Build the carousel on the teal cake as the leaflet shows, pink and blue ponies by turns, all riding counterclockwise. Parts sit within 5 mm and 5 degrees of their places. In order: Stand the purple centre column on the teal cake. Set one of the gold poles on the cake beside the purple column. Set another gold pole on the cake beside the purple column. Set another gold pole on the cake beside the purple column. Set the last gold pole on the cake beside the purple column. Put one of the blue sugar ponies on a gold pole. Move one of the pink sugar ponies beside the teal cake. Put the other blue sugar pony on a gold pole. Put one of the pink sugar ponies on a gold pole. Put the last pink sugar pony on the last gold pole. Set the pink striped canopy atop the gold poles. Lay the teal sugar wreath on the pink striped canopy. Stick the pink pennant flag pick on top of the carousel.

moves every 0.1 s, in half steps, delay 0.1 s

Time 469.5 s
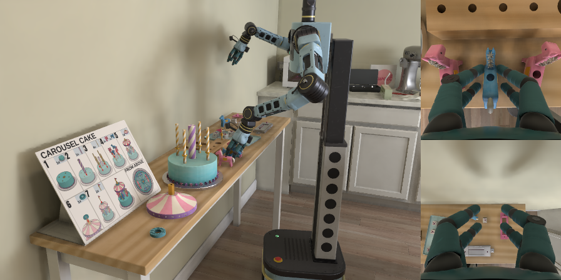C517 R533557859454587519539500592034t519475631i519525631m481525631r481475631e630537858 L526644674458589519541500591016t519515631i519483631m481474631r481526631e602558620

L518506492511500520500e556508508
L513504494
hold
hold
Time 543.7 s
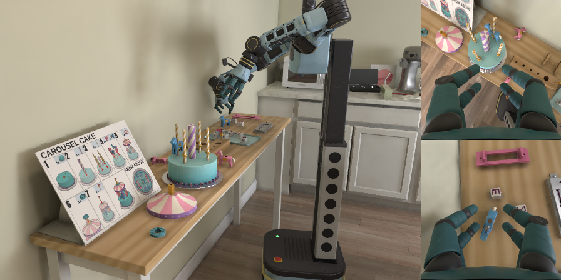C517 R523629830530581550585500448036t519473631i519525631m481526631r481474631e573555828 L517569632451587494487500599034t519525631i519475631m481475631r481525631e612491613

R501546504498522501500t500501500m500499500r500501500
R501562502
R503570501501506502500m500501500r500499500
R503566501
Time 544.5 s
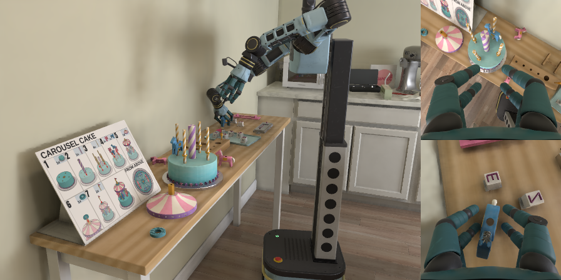C517 R523645831534581548581500441038t519473631i519527631m481527631r481473631e569559812 L517569631451587494487499599034t519525631i519475631m481475631r481525631e612491613

hold
hold
hold
hold
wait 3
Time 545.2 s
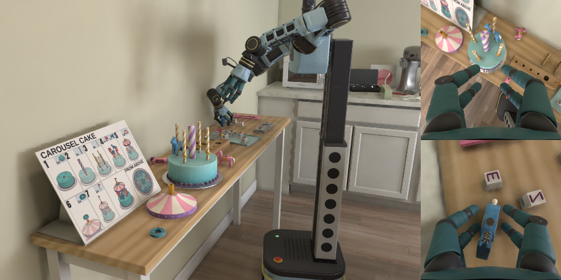C517 R523645831534581548581500441038t519473631i519527631m481527631r481473631e569559813 L517569631451587494487499599034t519525631i519475631m481475631r481525631e612491613

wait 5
Rt500512500i500488500m500488500r500511500
Rr500512500
Rt500508500i500491500m500492500r500508500
Rt500502499i500495499m500496499r500504499
Rt500501499
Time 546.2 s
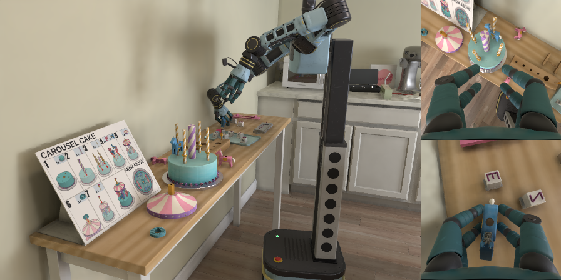C517 R523645831534581548581500441020t519482631i519519632m481517631r481482631e569559813 L517569631451587494487499599034t519525631i519475631m481475631r481525631e612491613

Rt500503499i500495498m500497499r500503499
Ri500496499
hold
hold
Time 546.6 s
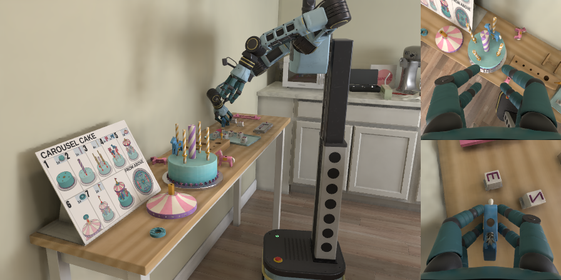C517 R523645831534581548581500441018t519483631i519517631m481515630r481485630e569559813 L517569631451587494487499599034t519525631i519475631m481475631r481525631e612491613

R503496501
R503494501
R503488501
R503484501
R503476501
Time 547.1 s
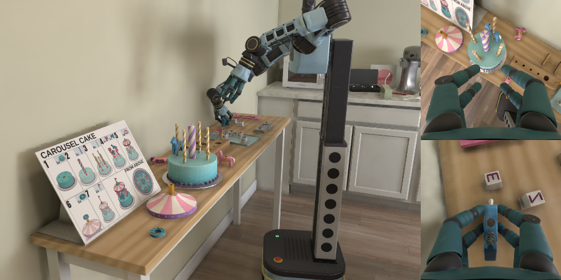C517 R523644831534581548581501441018t519483631i519517631m481515630r481485630e569559815 L517569631451587494487499599034t519525631i519475631m481475631r481525631e612491613

R504472501
R503470501
R504472501
R503480501
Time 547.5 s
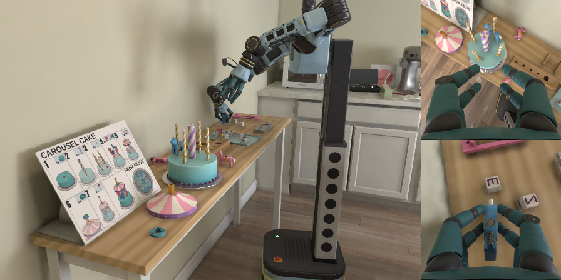C517 R523639831534581548581501442017t519484631i519517631m481515630r481485630e570558819 L517569632451587494487499599034t519525631i519475631m481475631r481525631e612491613

hold
R503496501
hold
hold
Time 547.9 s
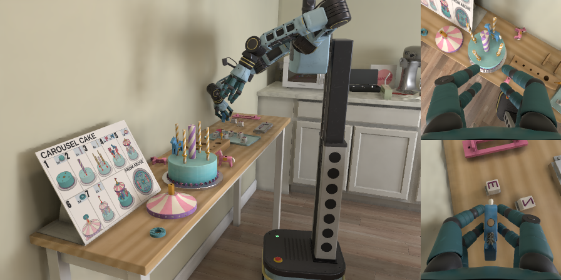C517 R523637831534581548581500441017t519484631i519517631m481515630r481485630e571557820 L517569631451587494487499599034t519525631i519475631m481475631r481525631e612491613

R502488499500496500500
R504478499500490500500
R505472496500482500500
R506470494500474500500
R508468487500466500500
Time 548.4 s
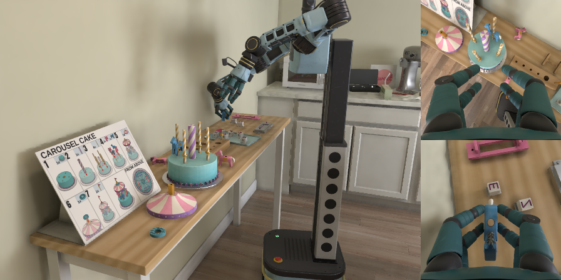C517 R523633830529581551586501449017t519484631i519517631m481515630r481485630e573556825 L517569632451587494487499599034t519525631i519475631m481475631r481525631e612491613

R508466480499460498500
R508464474499456498500
R509464470499454498500
R510466467500452500500
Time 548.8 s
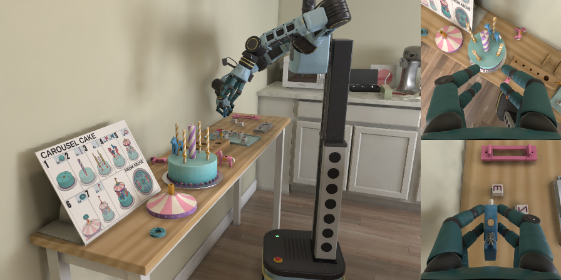C517 R524627826516581557596500473017t519484631i519517631m481515630r481485630e576554832 L517569632451587494487499599034t519525631i519475631m481475631r481525631e612491613

R510468467500452500500e510476530
R512470466500452500500e505472528
R512472466499454498500
R511472464499454498500
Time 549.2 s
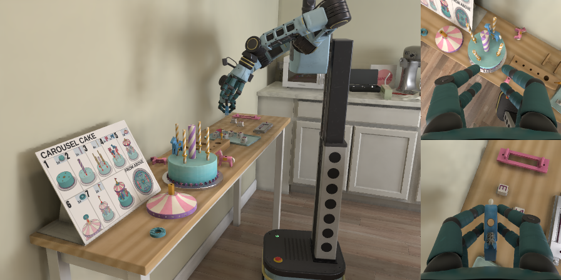C517 R525623821500581559600501499017t519484631i519517631m481515630r481485630e578550837 L517569632451587494487499599034t519525631i519475631m481475631r481525631e612491613

R511472464499454498500
R511474464500454500500
R511474464500452500500
R511474464500452500500
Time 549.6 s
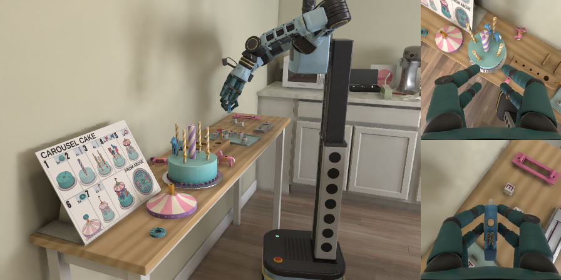C517 R526618814484581557596500527017t519484631i519517631m481515630r481485630e580547840 L517569631451587494487499599034t519525631i519475631m481475631r481525631e612491613

R510474463499452498500
R510474463499454498500
R509476463500454500500
R509474465500454500500
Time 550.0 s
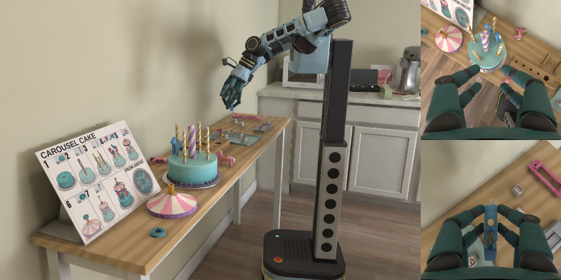C517 R527613807469581550585500553017t519484631i519517631m481515630r481485630e581544843 L517569632451587494487499599034t519525631i519475631m481475631r481525631e612491613

R511476464500452500500
R511476464500452500500
R509474463498452501500
R509474463498452501500
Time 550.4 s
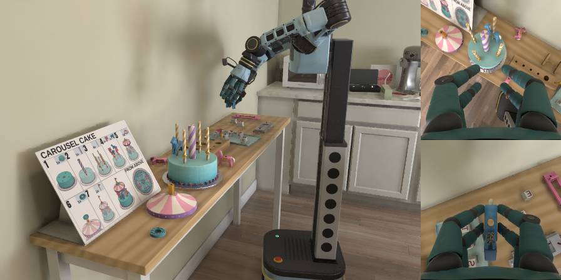C517 R528609801456581539566500575017t519484631i519517631m481515630r481485630e584541846 L517569632451587494487499599034t519525631i519475631m481475631r481525631e612491613

R509476463500452500500
R511476464500452500500
R511476464500452500500
R511476464500452500500
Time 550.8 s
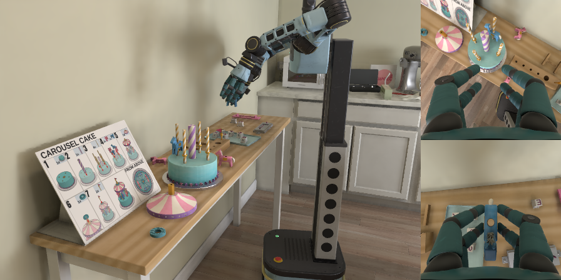C517 R530605793446581523539500592017t519484631i519517631m481515630r481485630e586538849 L517569632451587494487499599034t519525631i519475631m481475631r481525631e612491613

R509476463500452500500
R509476463498454501500
R507476464498452501500
R507474466498452501500
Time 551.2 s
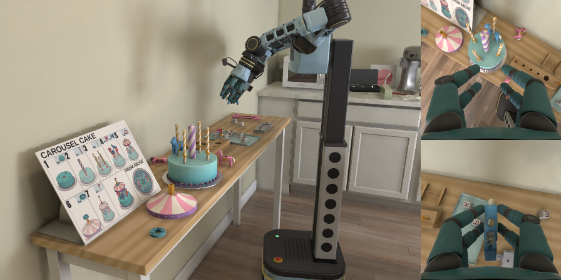C517 R530601787442581509515500599017t519484631i519517631m481515630r481485630e589535852 L517569632451587494487499599034t519525631i519475631m481475631r481525631e612491613

R509474463500452500500
R509474465500452500500
R509476463500452500500
R507476464498452501500
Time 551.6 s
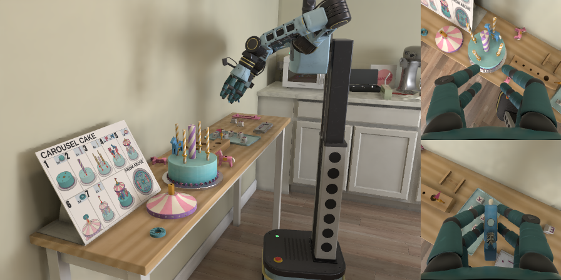C517 R532596779442581490482500598017t519484631i519517631m481515630r481485630e591532854 L517569632451587494487500599034t519525631i519475631m481475631r481525631e612491613

R507476464498452501500
R507476464498452501500
R509476465500452500500
R509474463500452500500
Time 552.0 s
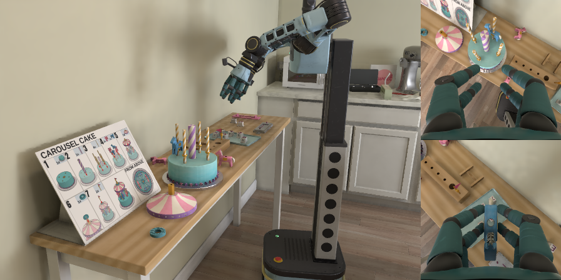C517 R533592772448581474455500589017t519484631i519517631m481515630r481485630e592529855 L517569632451587494487500599034t519525631i519475631m481475631r481525631e612491613

R507474464500452500500
R506474462498452501500
R507476464498452501500
R507474464498452501500
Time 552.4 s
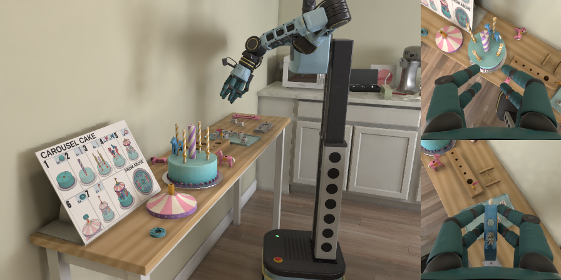C517 R534588765457581460431500573017t519484631i519517631m481515630r481485630e590525854 L517569632451587494487500599034t519525631i519475631m481475631r481525631e612491613

R507474464500452500500e477472493
R505474465500452500500
R506476462500452500500
R504474463500452500500
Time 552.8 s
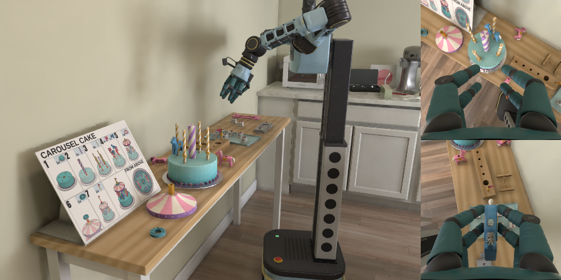C517 R535584759471581450413500550017t519484631i519517631m481515630r481485630e586521853 L517569632451587494487500599034t519525631i519475631m481475631r481525631e611491613

R506474462498452501500
R506472462498452501500
R507474464500452500500
R505474466500454500500
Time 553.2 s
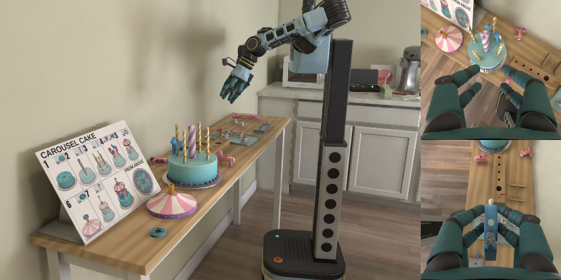C517 R536580753484581444404500527017t519484631i519517631m481515630r481485630e580519849 L517569632451587494487500599034t519525631i519475631m481475631r481525631e612491613

R505476466500456500500
R505478471498460501500
R506482475500466500500
R504484482500474500500
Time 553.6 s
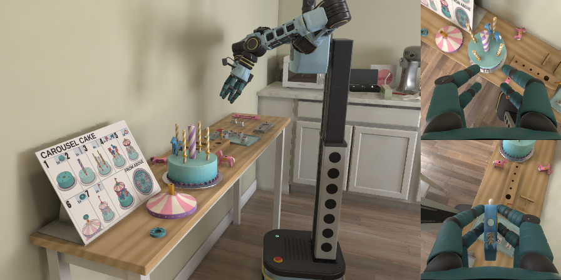C517 R537576747499581441400500501017t519484631i519517631m481515630r481485630e574519844 L517569631451587494487500599034t519525631i519475631m481475631r481525631e612491613

R506490487500482500500
R504492492498488501500
R502496495498492501500
hold
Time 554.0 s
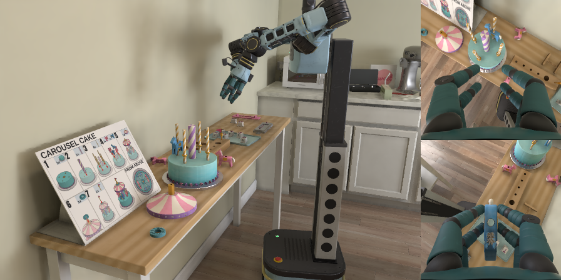C517 R537574744506581442401500490017t519484631i519517631m481515630r481485630e572520842 L517569631451587494487499599034t519525631i519475631m481475631r481525631e612491613

hold
R503498501
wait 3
R503498503
hold
R504498505
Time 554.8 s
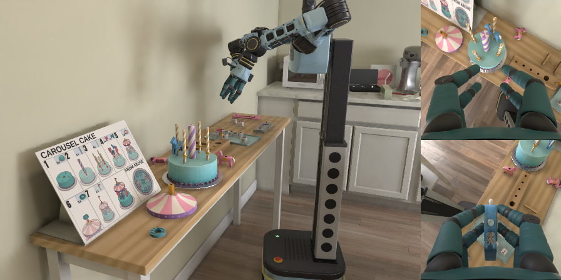C517 R537574744507581441401500489017t519484631i519517631m481515630r481485630e572520842 L517569631451587494487499599034t519525631i519475631m481475631r481525631e612491613

hold
R503500503
hold
hold
B500501499
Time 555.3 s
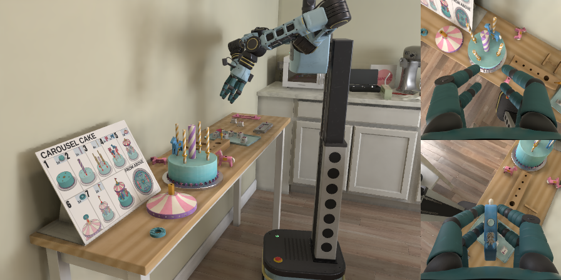C517 R537574744507581441401500489017t519484631i519517631m481515630r481485630e572520842 L517569631451587494487499599034t519525631i519475631m481475631r481525631e612491613

B500504498
B500509496
B500515494
B500520492
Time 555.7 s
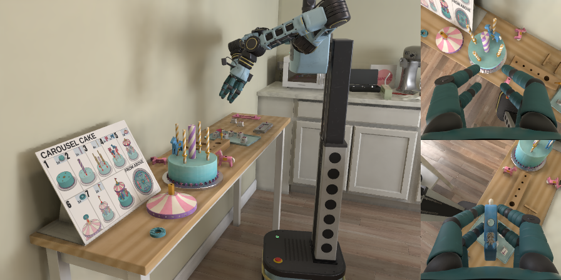C517 R537574742506581441400500490017t519484631i519517631m481515630r481485630e573520839 L515569629450587495489500599034t519525631i519475631m481475631r481525631e610491609

R502498493502500499500 B501525490
B501529488
B501534486
B501538484
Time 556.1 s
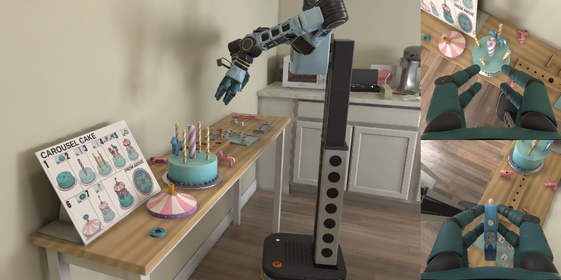C517 R535574732504581441400500494017t519484631i519517631m481515630r481485630e574520829 L509569620450587497492500600034t519525631i519475631m481475631r481525631e603491598

B501542482
R502500499 B501546480
B501550479
B501553478
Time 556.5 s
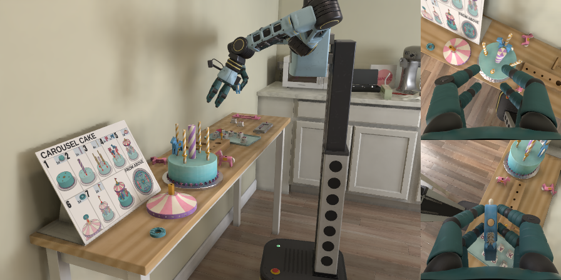C517 R532574720501581441400500499017t519484631i519517631m481515630r481485630e577520813 L501569610450587499498500600034t519525631i519475631m481475631r481525631e592491581

B501555477
B502558475
B502561474
B502562474
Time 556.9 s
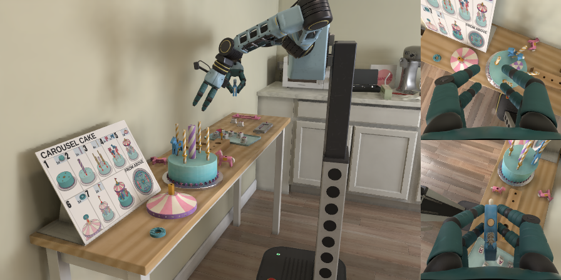C517 R526574700496581441400500507017t519484631i519517631m481515630r481485630e578520792 L486569593450587503506500600034t519525631i519475631m481475631r481525631e577491559

R502498499 B502563473
B502565472
B502566472
B502566473
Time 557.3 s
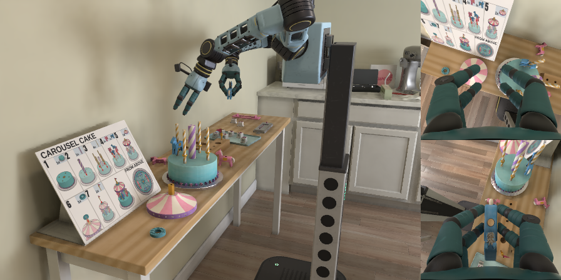C517 R519574681491581442401500515017t519484631i519517631m481515630r481485630e578520769 L470569577451587507514499599034t519525631i519475631m481475631r481525631e558491537

B502565473
B502565472
B502564473
B502563474
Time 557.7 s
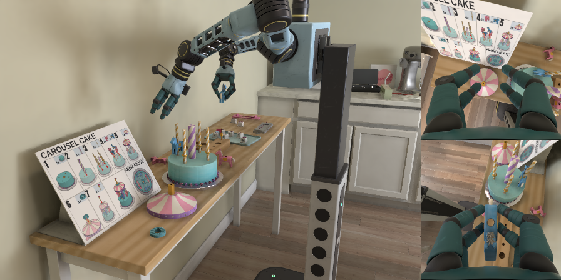C517 R510574663487581443403500523017t519484631i519517631m481515630r481485630e576520746 L453569563452587511522499598034t519525631i519475631m481475631r481525631e537491516

B502561474
L504498501 B502558475
B502556476
B501554477
